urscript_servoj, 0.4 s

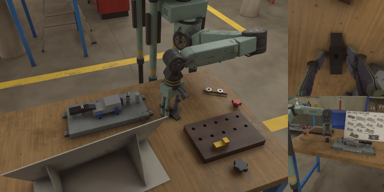R joints -26 107 82 120 71 88 -110, 554 -243 20, 0 0 -100, 27 -96 0, 53. Torso joints 558. Base. Camera 1218 -601 731, -72 26 -65, 36 93 -2
servoj([-0.4506, 1.8686, 1.4356, 2.0870, 1.2469, 1.5404, -1.9278])
rq_move(143)
set_torso([0.558])
set_base([0.000, 0.000, 0.0000])

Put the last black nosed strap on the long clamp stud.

rq_move(213)
set_base([0.000, 0.000, -0.0005])
